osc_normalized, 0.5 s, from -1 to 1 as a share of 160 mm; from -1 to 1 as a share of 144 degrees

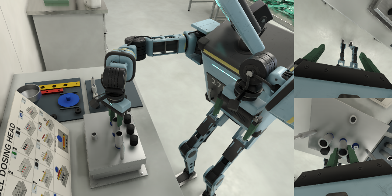R 600 -141 967, 0 2 -100, 28 -96 -1, 29. L 361 175 1122, -1 0 -100, 0 -100 0, 110. Base. Camera 882 387 1612, -48 -59 -65, -82 57 8

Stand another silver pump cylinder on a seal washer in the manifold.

[-0.005, 0.001, -0.058, 0.000, 0.000, 0.000, 0.63, 0.000, 0.000, 0.000, 0.000, 0.000, 0.000, -1.00, 0.000, 0.000, 0.000]
